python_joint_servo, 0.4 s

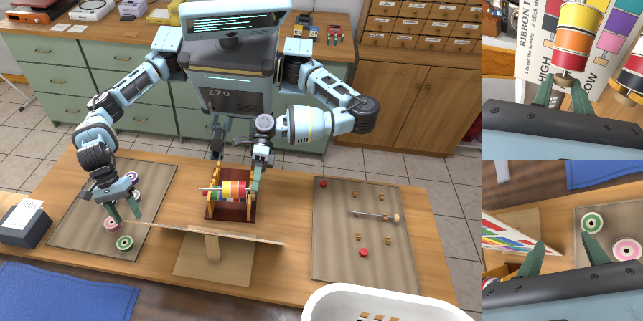R joints 104 32 -62 67 -99 74 23, 705 -203 138, 34 39 -86, 16 -92 -35, 63. L joints 121 46 -99 128 -160 80 7, 582 168 203, 91 -1 -40, -40 -7 -91, 30. Torso joints 386. Base. Camera 1169 232 955, -67 -12 -73, -18 98 0
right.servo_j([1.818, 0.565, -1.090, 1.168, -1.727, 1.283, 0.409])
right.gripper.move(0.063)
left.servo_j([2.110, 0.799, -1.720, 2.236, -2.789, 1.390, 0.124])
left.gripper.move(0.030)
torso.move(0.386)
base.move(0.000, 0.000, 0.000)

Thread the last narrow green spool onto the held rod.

right.servo_j([1.807, 0.546, -1.216, 1.145, -1.962, 1.155, 0.224])
left.servo_j([2.110, 0.800, -1.718, 2.237, -2.790, 1.389, 0.125])
left.gripper.move(0.000)
